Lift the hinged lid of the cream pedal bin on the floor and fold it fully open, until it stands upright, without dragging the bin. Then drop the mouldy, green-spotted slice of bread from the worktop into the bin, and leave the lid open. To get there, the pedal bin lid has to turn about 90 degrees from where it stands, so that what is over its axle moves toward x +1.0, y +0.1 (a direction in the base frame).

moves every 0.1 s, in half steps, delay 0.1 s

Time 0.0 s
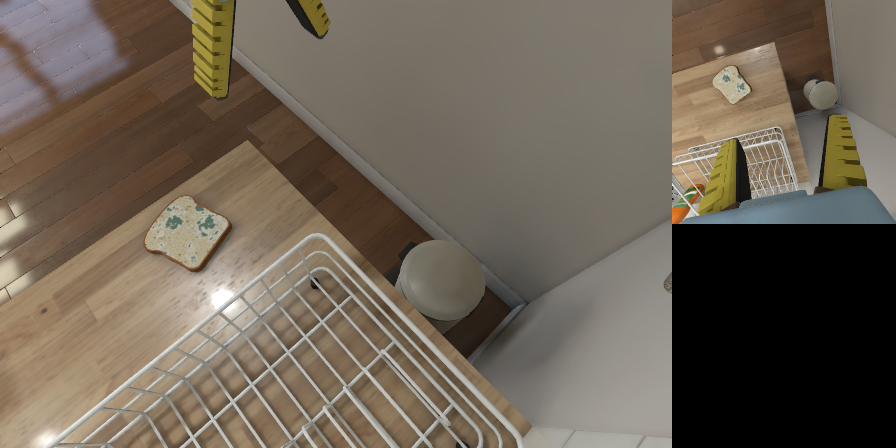C563 R484564327500600500575500566092e447501371

hold
R502500496499504496500
R507498489498512491500
R512498483497520487500
R518496481496526482500
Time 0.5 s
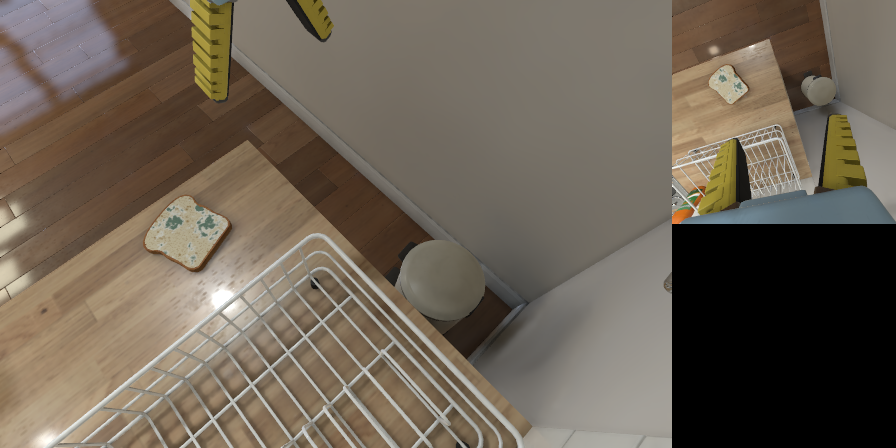C563 R484564326503600499578498563092e446502370

R518498481497530480500
R521502481498530478500
R522506483500530480500
R521506484501530479500e479524496
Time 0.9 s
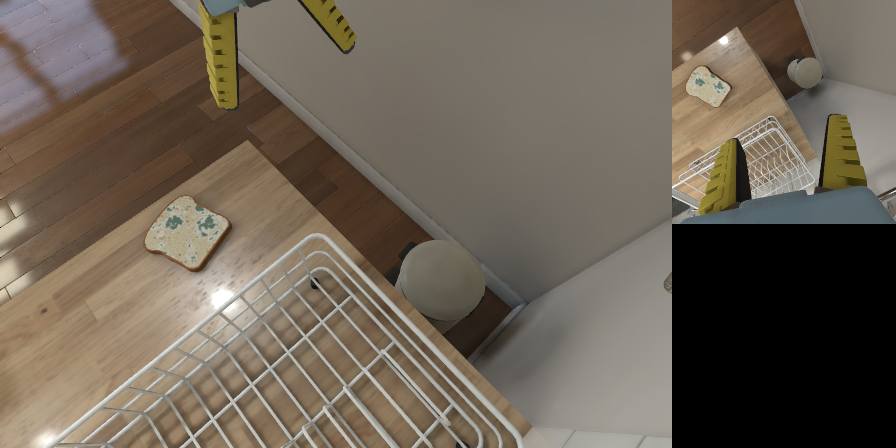C563 R489564321519598495590485542092e442508369

R521508488501530479500e473510501
R521510491501530479500e472522504
R523510494503530478500
R523512494504530476500
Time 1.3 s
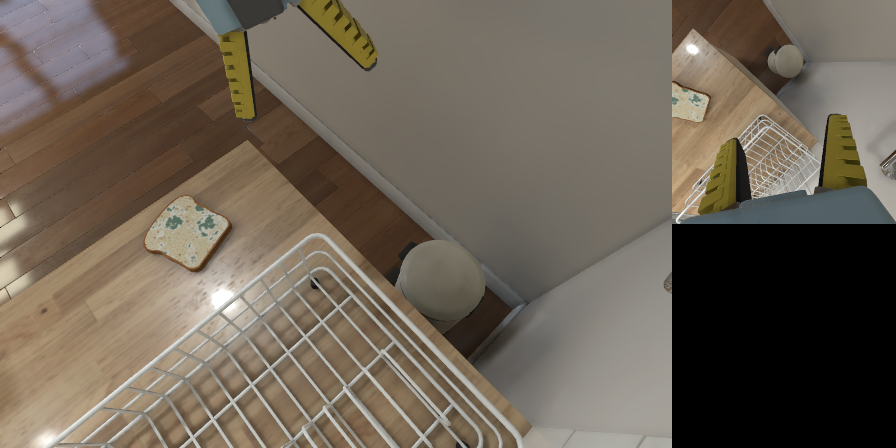C563 R494566319532594491593470520092e438511368

R523516497506530478500
R524518502506528478500
R525518503507526479500
R521520504508524481500
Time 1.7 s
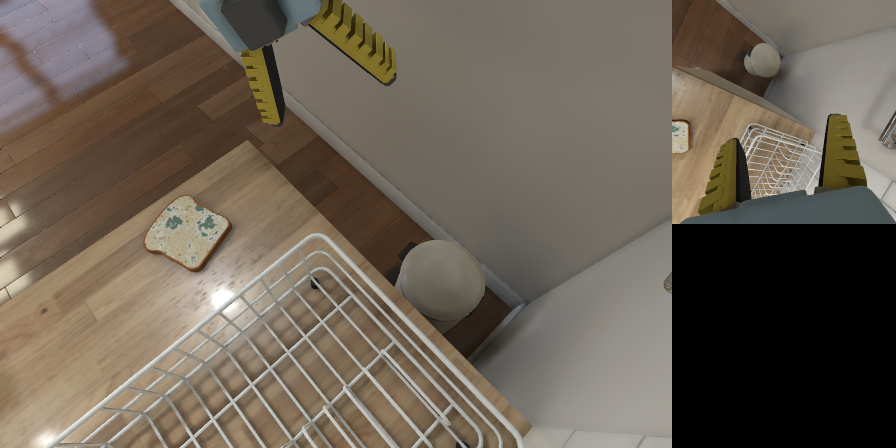C563 R500569319545589487589455497092e435522370

R522516506506522482500e505554519
R520522510508524481500e510564523
R523528510511526481500
R524530514512528480500
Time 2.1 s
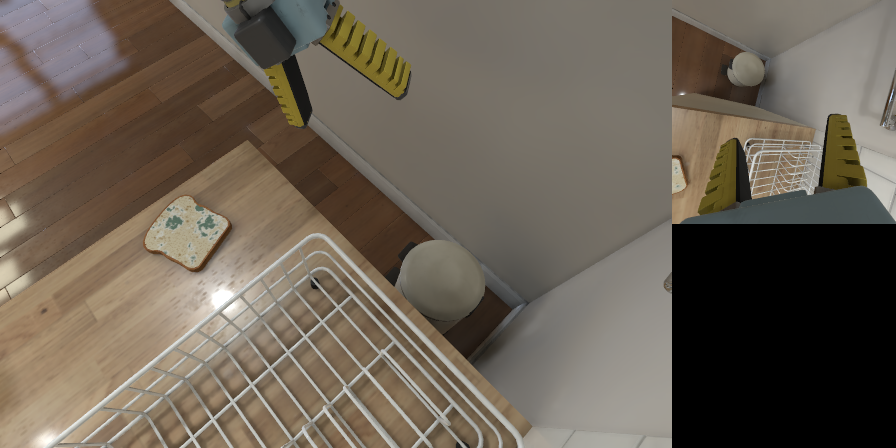C563 R504574320554583483580444477092e436534374

R528532519512528480500
R524536522512526480500
R526536523514526479500
R527542528515526481500
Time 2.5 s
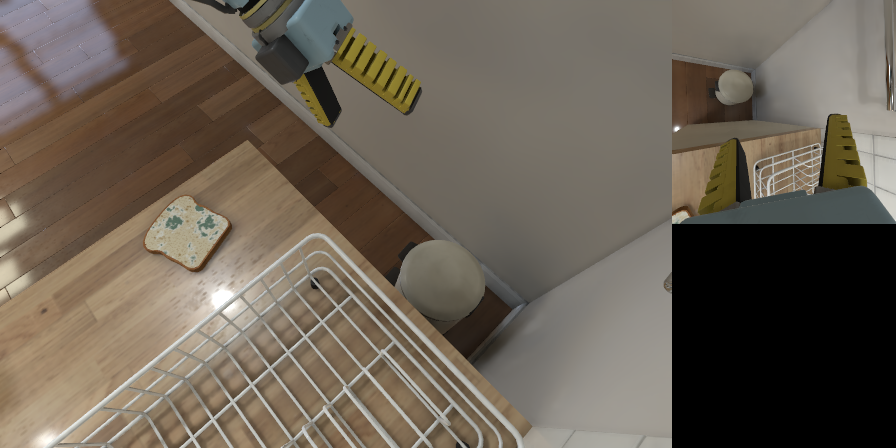C563 R510581325562576480563437456092e441548383

R525542529515528481500e548572562
R523546536518526481500e551580562
R522550538518526481500e542572564
R521552540516526482500e536556569
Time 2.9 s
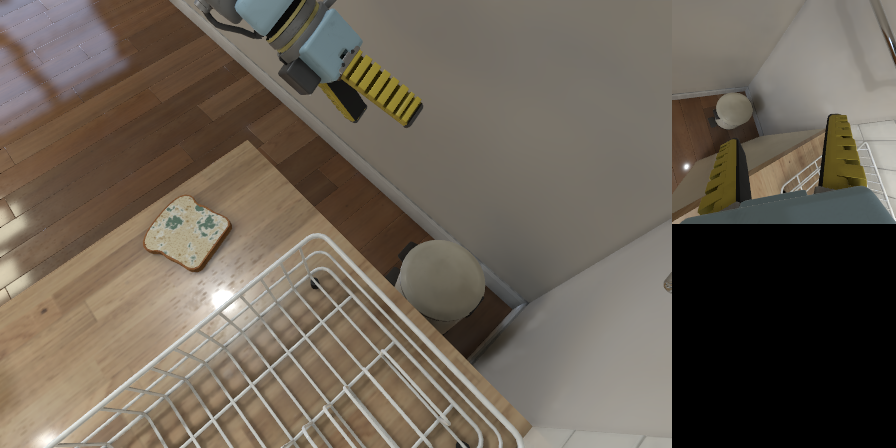C563 R515591332569569476542436436092e450564395

R522556544518526484500
R518556549521526484500
R515560552521526484500
R512562554519526485500
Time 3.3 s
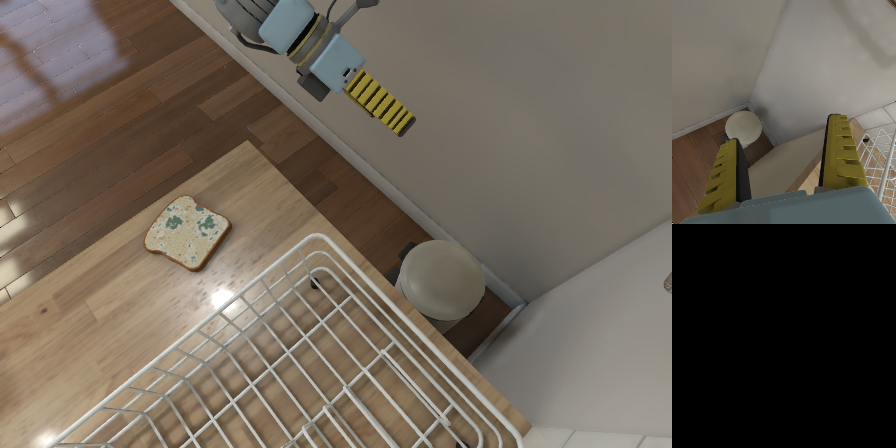C563 R519603342572563472519443420092e457576411

R510564558520526487500e519558576
R506570563522526486500e511558580
R502572564520526487500e508552585
R499574570521526488500e506546586
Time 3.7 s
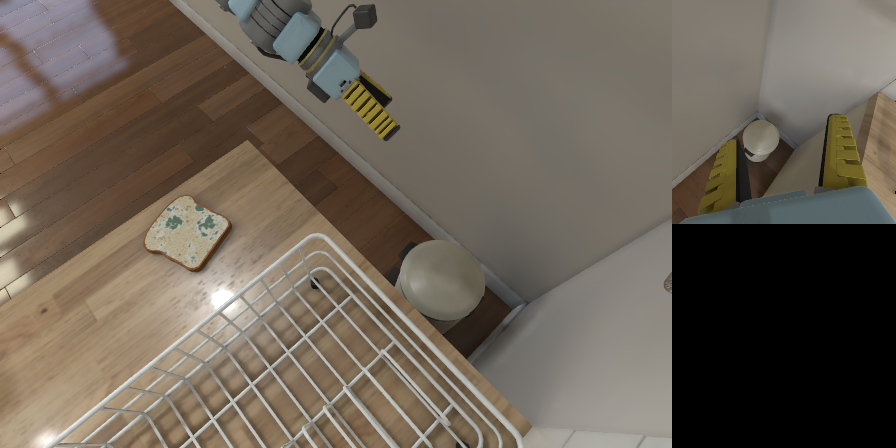C563 R520618355573560468496457410092e460587429

R491574570523526490500e504536590
R485576572521526491500e496542589
R481576573519528492500e493540589
R473576572521528494500e493526589
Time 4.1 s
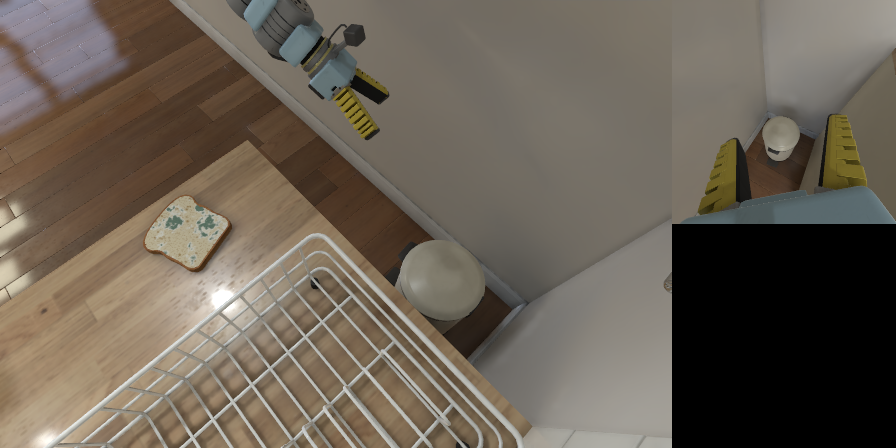C563 R518635372571560463475473407092e460597449

R469574570519526495500e484530584
R463572572519526498500e481528583
R459570570517526499500e484516581
R453570570516526501500e476520580
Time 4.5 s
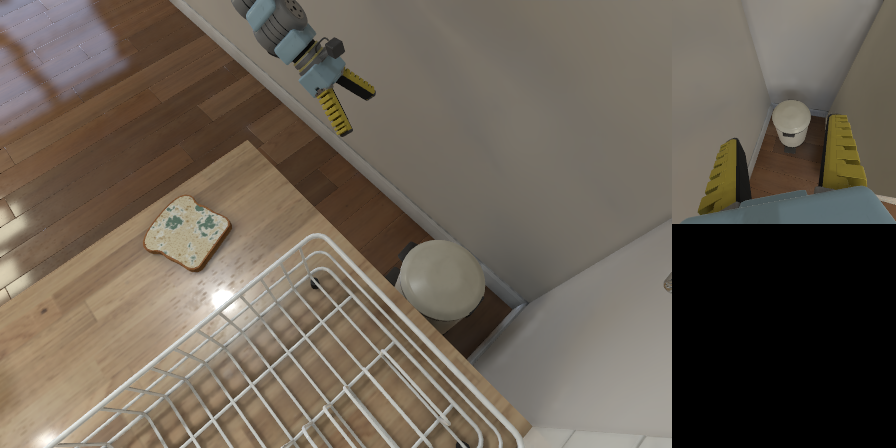C563 R511649386566563459457487410092e457604468

R445566566514526502500e474518574
R437562562514526502500e479506570
R437560562512524503500e478506566
R430558560511524504500e469510565
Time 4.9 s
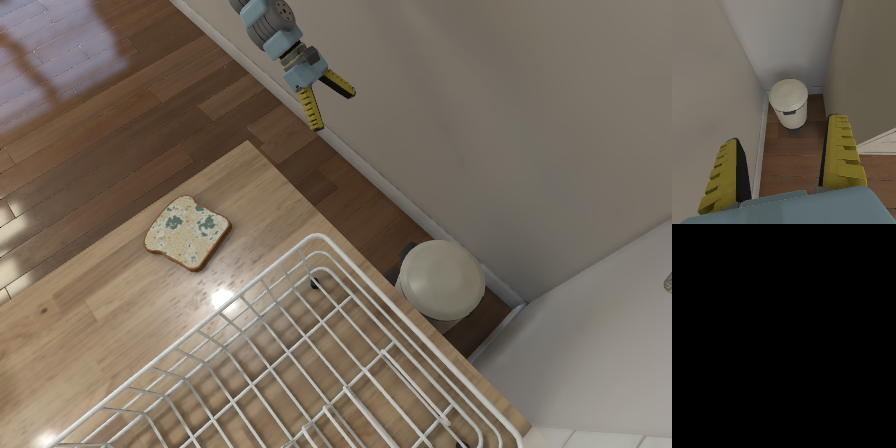C563 R498664401558568455440497420092e451607485

R426556558511524507500e473506559
R423552555509524508500e482498555
R424546549508524507500e487494548
R434538539508520507500e489498534
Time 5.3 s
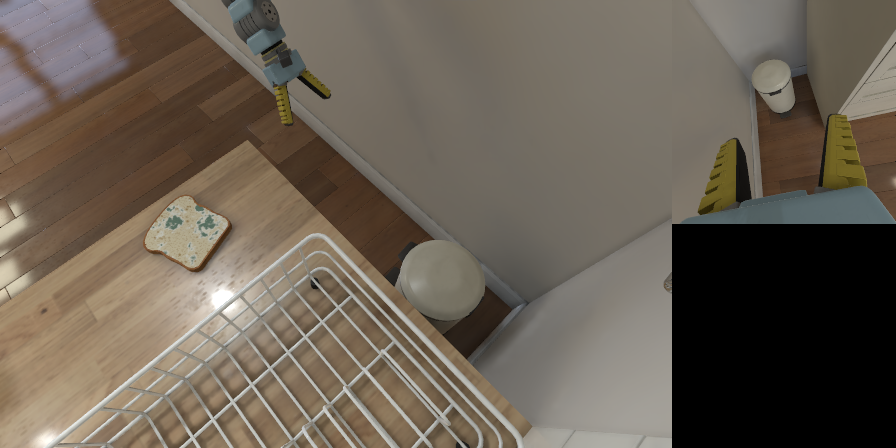C563 R479678415545574450425501434092e444609498

R451526525505514506500e494498522
R474514512e503494510
Re504496502
hold
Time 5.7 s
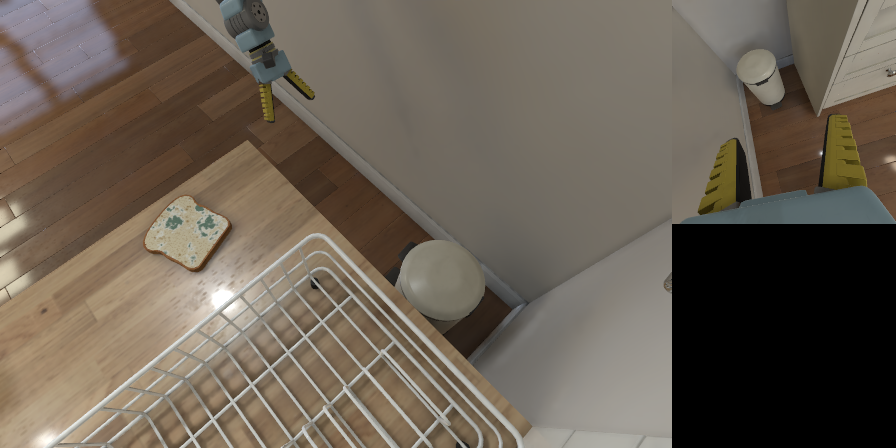C563 R470683420538577449420500440092e442609505

hold
hold
B505500502
B515500505
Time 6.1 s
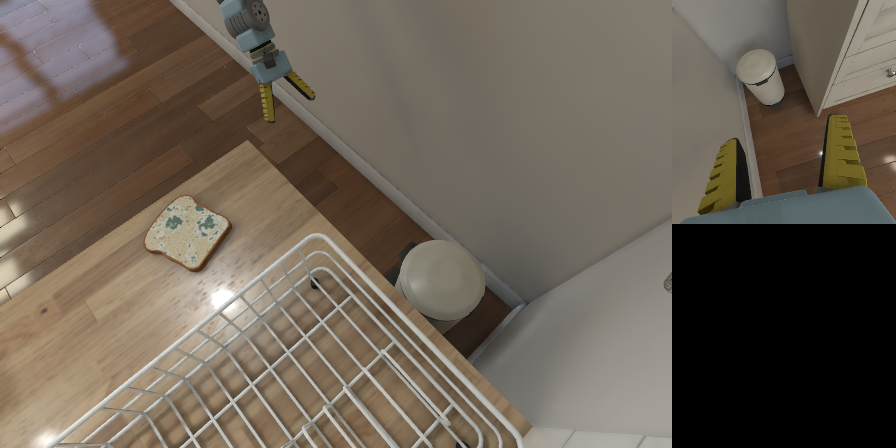C563 R470683420538577449420500440092e442608504

B526500508
B537500511
B546499513
B553498516
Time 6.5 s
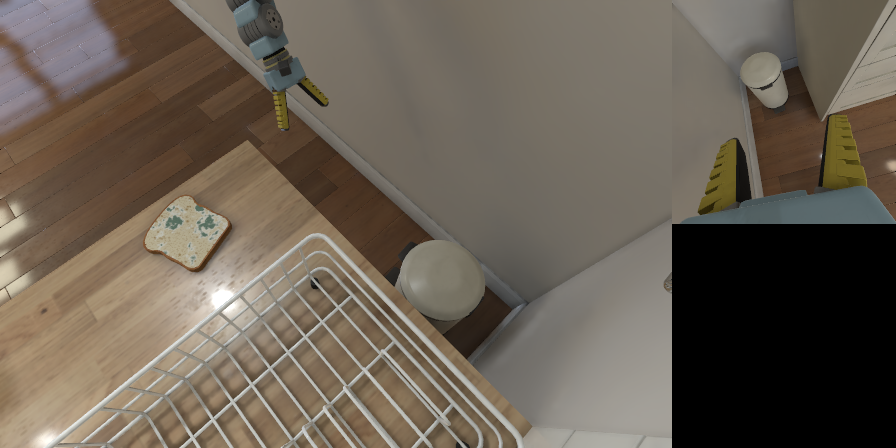C563 R481683413540577450422500438092e449608498

R500500497 B558498518
B562498519
B564496519
B563495519
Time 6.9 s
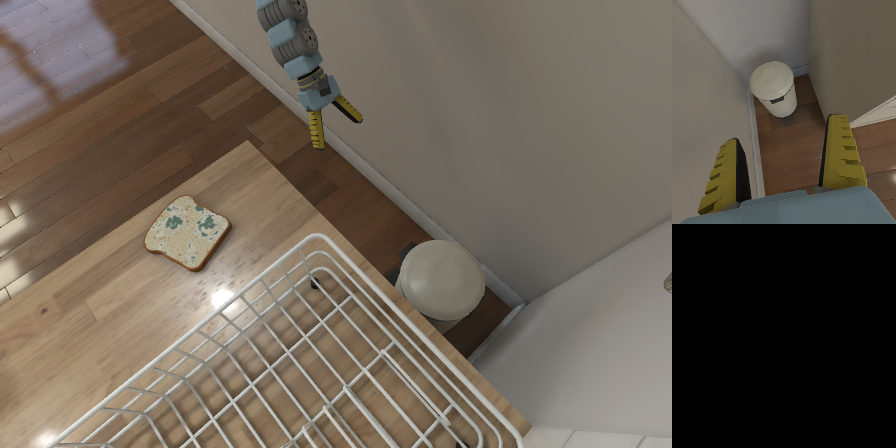C563 R503683397543577452425500434092e466609482

B561495519
B556494518
B550493515
B542494513
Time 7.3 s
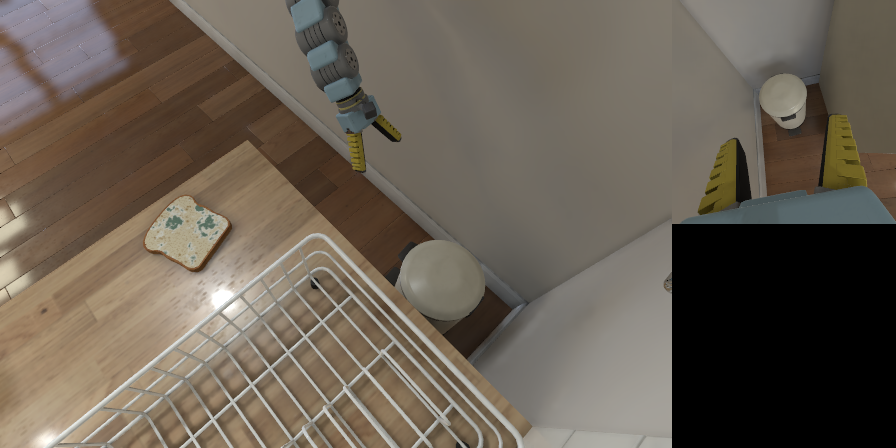C563 R525683382545577455429500429092e484608464

B532496510
B522497507
B512498504
hold
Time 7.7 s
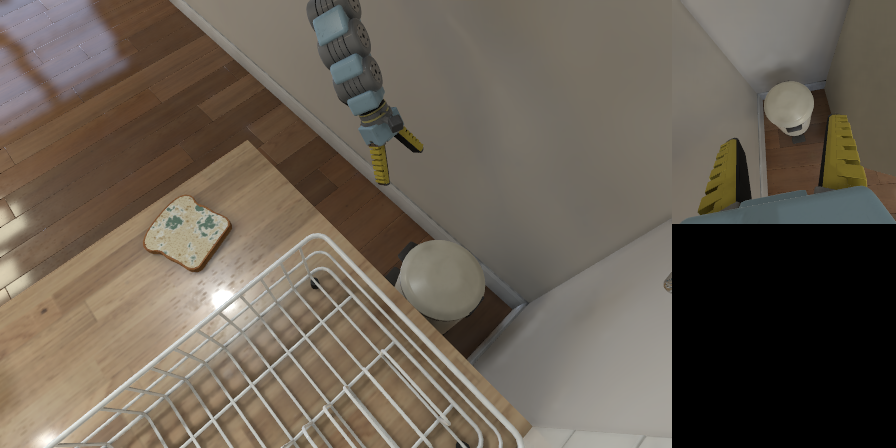C563 R536683375546577456431500427092e493608454

hold
hold
hold
hold
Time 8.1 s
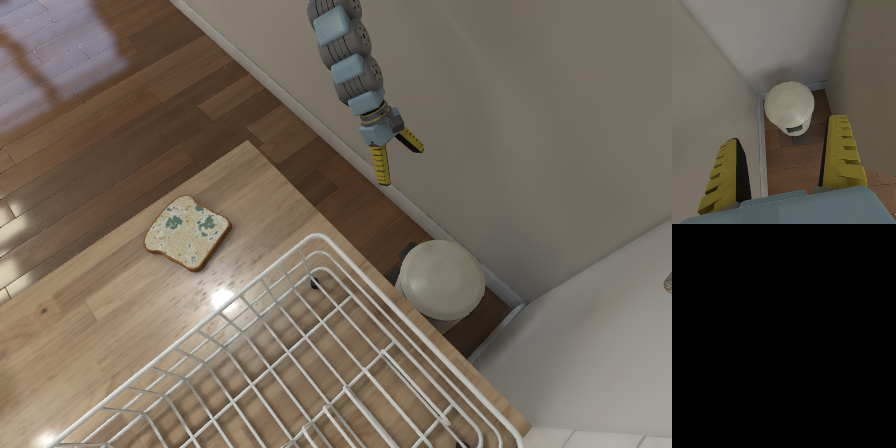C563 R536683375546577456431500427092e494609454

hold
R500502500
R500508500e500508500
R500516500e500516500
R500524500e500524500
R500530500e500530500
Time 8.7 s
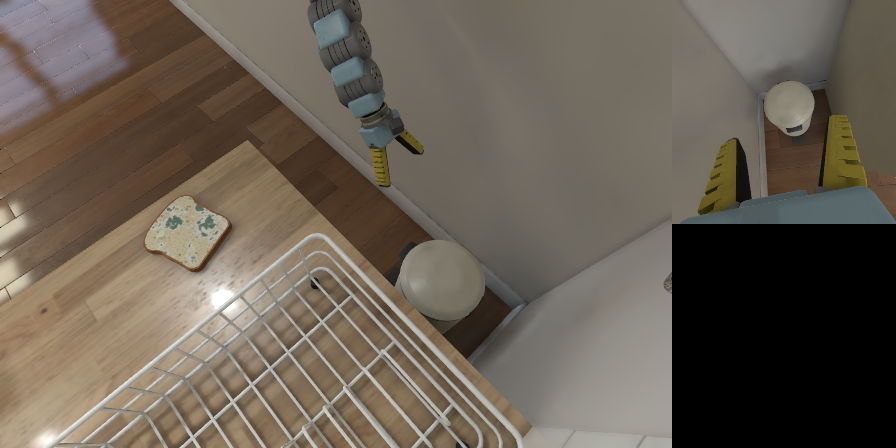C563 R536685375546577456431500427092e494611454

R500538500e500536500
R500544500e499544498
R501546502e497544500
R501538502e500536500
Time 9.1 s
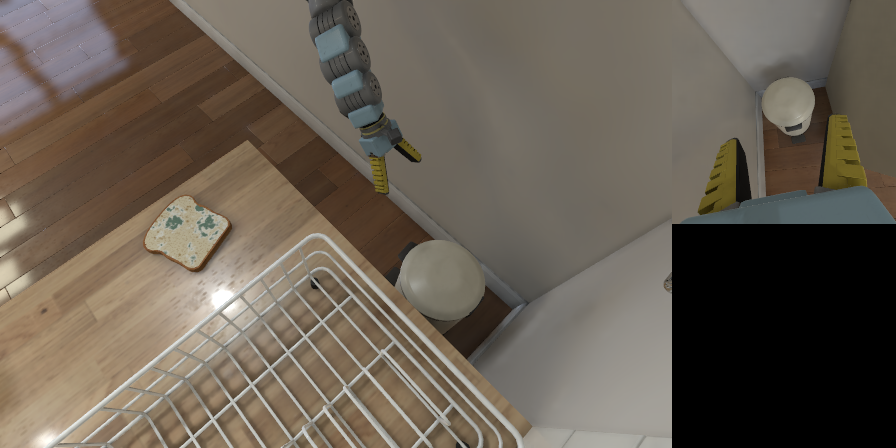C563 R536693375546577456431500427092e494619454

R500530500e501530502
R500536500e500536500
R500538500e500538500
R500538500e500538500
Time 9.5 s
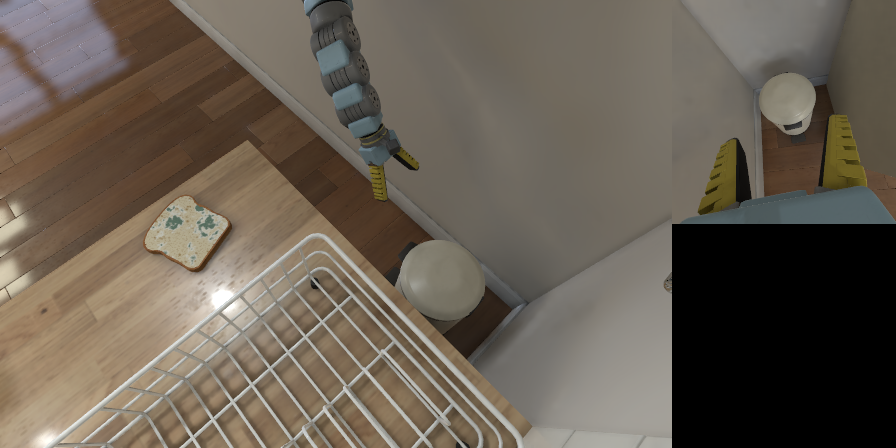C563 R536702375546577456431500427092e493627454

R500536500e500536500
R500536500e500536500
R500536500e500536500
R498536501e501536502
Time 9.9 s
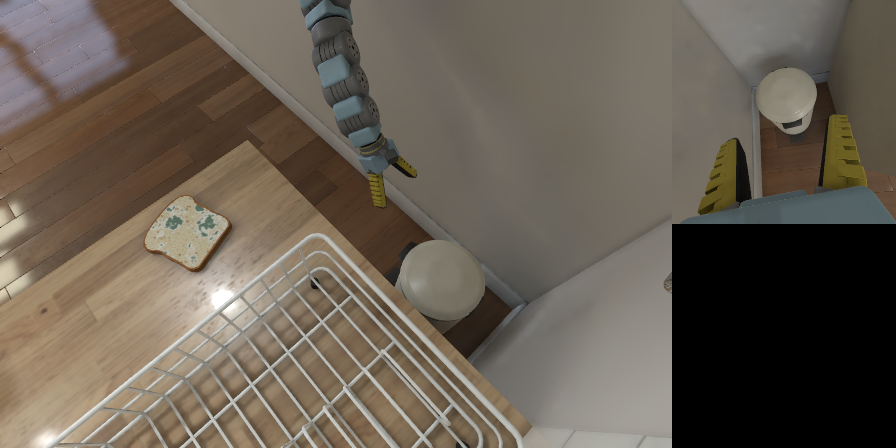C563 R536710375546577456431500427092e493636454

R500540500e501538502
R500544500e500542500
R500540500e500540500
R500536500e500538500
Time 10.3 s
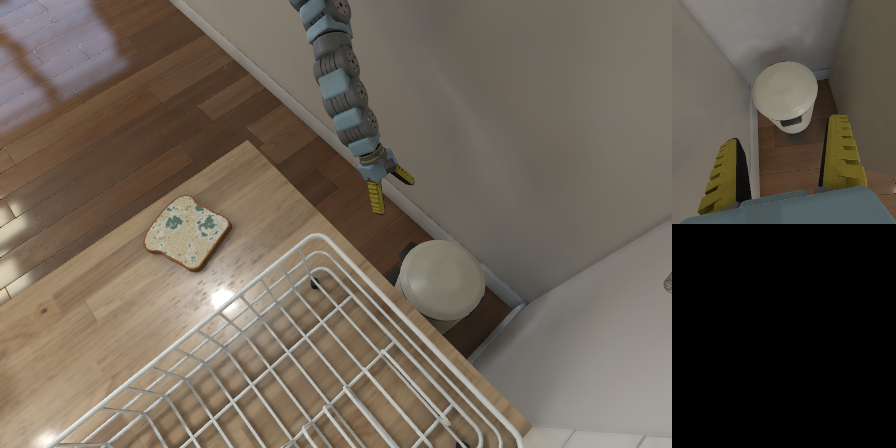C563 R536719375546577456431500427092e493645454

R500540500e500540500
R500540500e500540500
R500540500e500540500
R500540500e500540500
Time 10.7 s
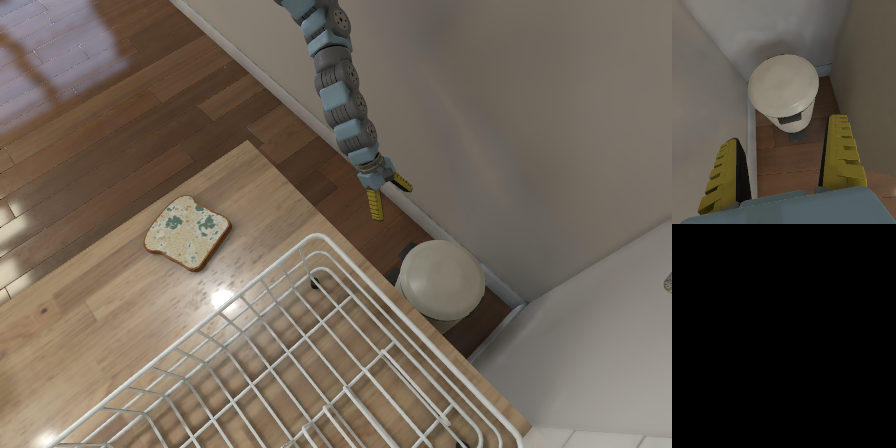C563 R536728375546577456431500427092e493654454

R500540500e500540500
R500540500e500540500
R500540500e502538499
R500534500e502534499
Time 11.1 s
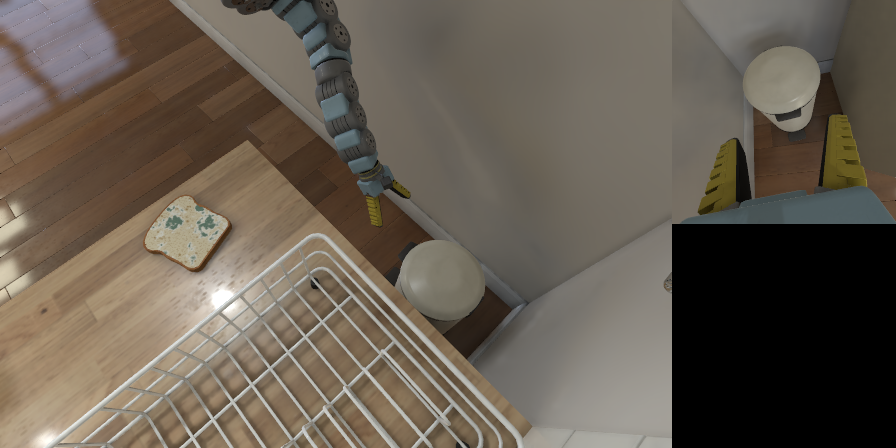C563 R536737375546577456431500427092e493663454

R500532500e500532500
R500534500e500534500
R500534500e500536500
R500536500e500538500
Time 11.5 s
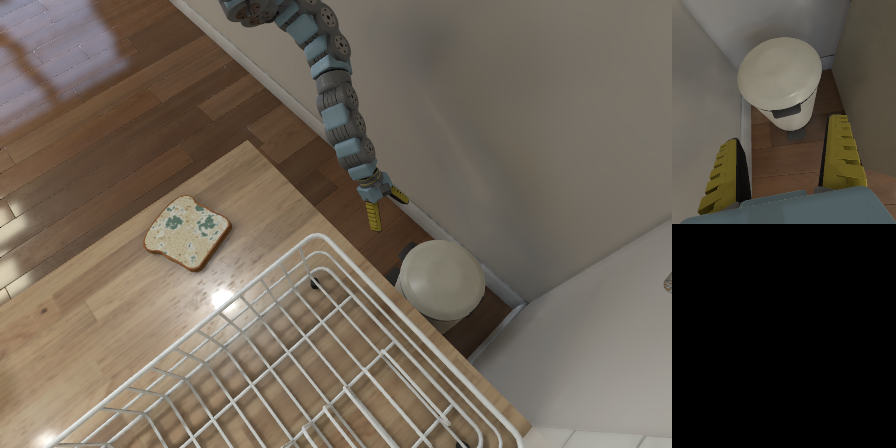C563 R536744375546577456431500427092e493671454

R500540500e500538500
R500536500e500536500
R500528500e501530502
R500520500e504522502
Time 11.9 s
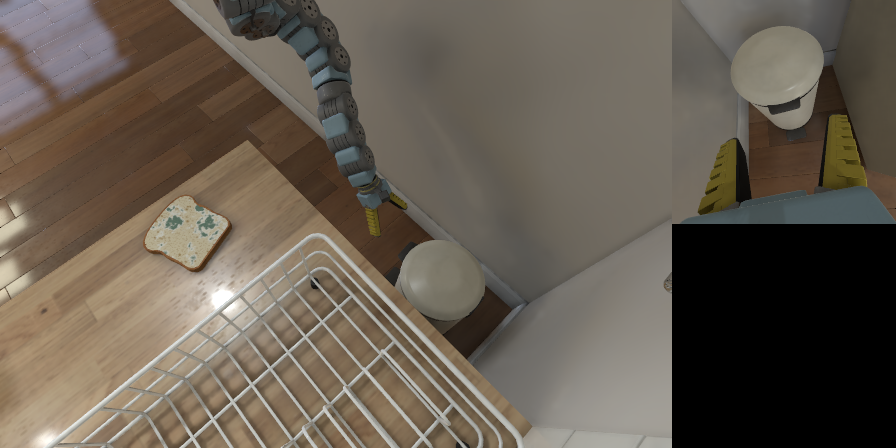C563 R536752375546577456431500427092e493679454

R501512502
hold
hold
R499502498
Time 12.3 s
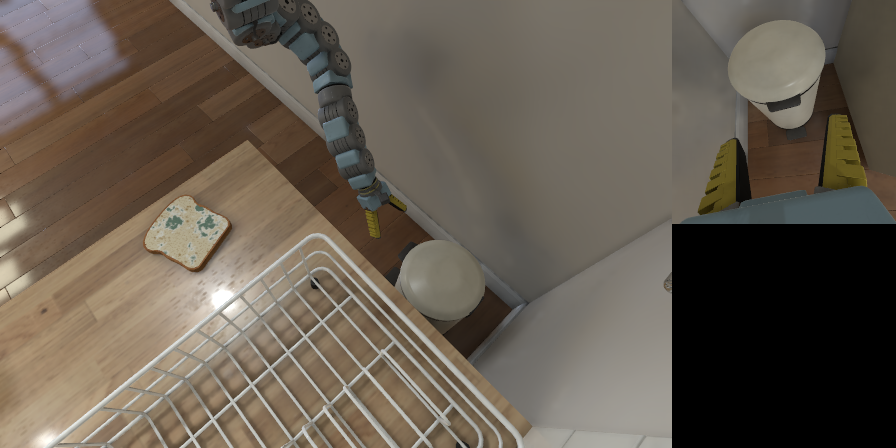C563 R536756375546577456431500427092e494682454

hold
hold
R505524496498500497460
R508550494492500493460
